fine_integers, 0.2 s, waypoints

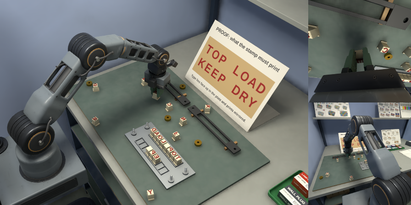R 601 94 74, 1 1 -100, 40 -92 -1, 19. Base. Camera -12 -851 1070, 39 62 -69, 84 -54 0
60097,9371,7386,-30674,-6399,-130,1892,0,0,0

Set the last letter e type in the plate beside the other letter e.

57417,4838,9201,-31294,-1951,-26,0,1,0,1
